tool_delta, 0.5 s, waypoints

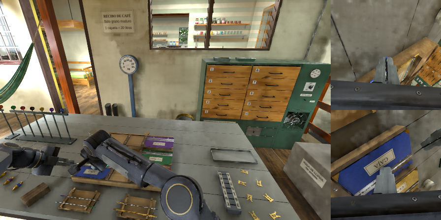R -308 488 489, -39 84 38, -80 -51 32, 0. L -433 497 518, 49 67 55, 9 -67 74, 2. Camera 531, 0 41 91, 100 0 0

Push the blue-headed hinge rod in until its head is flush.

R500499502500500500500 L478501511501499500514
